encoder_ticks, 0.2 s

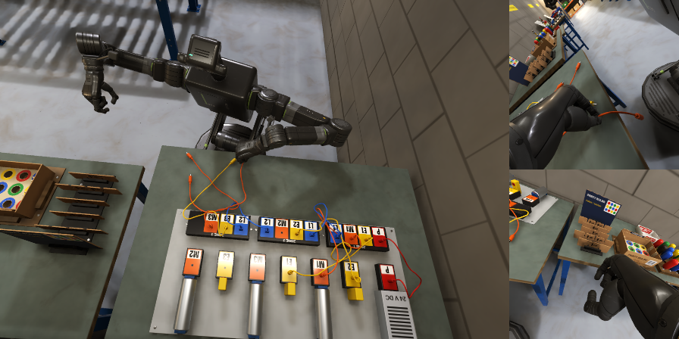R joints 141 83 -72 119 104 -93 47, 421 -320 985, 0 26 -97, 100 0 0, 12, tips 18 27 106, 17 66 108, 7 43 74, -10 40 66, -21 39 59. L joints 122 83 -78 135 121 -70 -20, 359 214 842, 0 0 -100, -26 97 0, 0, tips 15 -41 126, 17 -53 126, 6 -44 74, -10 -40 66, -22 -39 60. Torso joints 84. Base. Camera 878 362 1742, -47 -9 -88, -33 94 8
3657,2992,1226,3406,3236,988,2584,12,18,27,106,17,66,108,7,43,74,-10,40,66,-21,39,59,3434,2991,1155,3589,3420,1248,1818,0,15,-41,126,17,-53,126,6,-44,74,-10,-40,66,-22,-39,60,84,0,0,2048

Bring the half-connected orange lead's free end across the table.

3656,2992,1226,3406,3236,988,2584,13,17,27,106,17,67,108,7,43,74,-10,40,66,-21,39,59,3434,2991,1155,3589,3420,1249,1818,0,17,-68,115,21,-27,114,6,-44,71,-10,-40,63,-20,-39,57,84,0,0,2048
